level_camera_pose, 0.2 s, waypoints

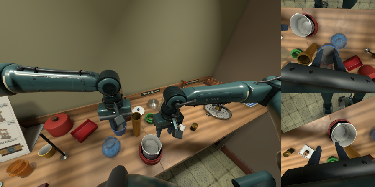R 107 399 242, -1 100 1, -96 0 -27, 46. L -91 345 242, 0 100 0, -98 0 -19, 33. Base. Camera 1332, 0 59 81, 100 0 0
R527600311499600501404500473046 L477586310500600500402500481033 B500500500

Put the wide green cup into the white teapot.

R540600316500600501404500473046 L489586304500600500402500481035
